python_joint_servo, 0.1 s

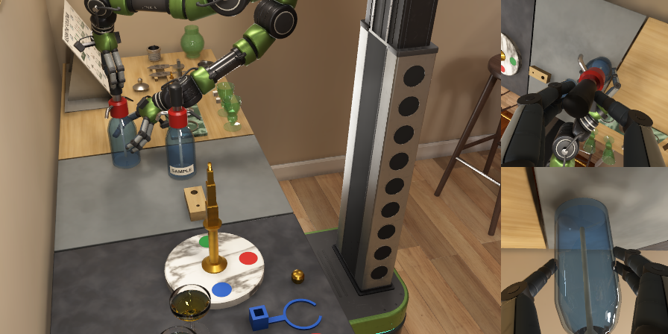R joints -16 10 57 -75 -35 -23, 667 -103 77, 74 32 -59, -40 92 0, 76, tips 0 -46 145, 12 47 146, -12 46 146. L joints -28 54 34 17 -72 132, 672 -103 264, -8 27 -96, 28 -92 -28, 25, tips 0 21 144, 12 -21 146, -12 -21 146. Torso joints 784. Base. Camera 652 1363 951, -20 -80 -57, -97 24 0
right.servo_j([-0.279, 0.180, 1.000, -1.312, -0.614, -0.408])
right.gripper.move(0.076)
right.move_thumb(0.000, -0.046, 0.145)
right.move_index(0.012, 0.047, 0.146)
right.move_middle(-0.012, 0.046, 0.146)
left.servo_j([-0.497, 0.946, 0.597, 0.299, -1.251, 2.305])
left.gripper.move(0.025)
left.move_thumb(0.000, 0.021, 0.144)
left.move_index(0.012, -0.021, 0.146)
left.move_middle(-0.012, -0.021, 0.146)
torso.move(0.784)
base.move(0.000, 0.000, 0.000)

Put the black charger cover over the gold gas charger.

right.servo_j([-0.278, 0.178, 1.007, -1.306, -0.613, -0.414])
right.gripper.move(0.061)
right.move_thumb(0.000, -0.017, 0.141)
right.move_index(0.012, 0.022, 0.143)
right.move_middle(-0.012, 0.022, 0.143)
left.servo_j([-0.499, 0.947, 0.589, 0.401, -1.486, 1.663])
left.gripper.move(0.010)
left.move_thumb(0.000, 0.004, 0.138)
left.move_index(0.012, -0.007, 0.142)
left.move_middle(-0.012, -0.007, 0.142)
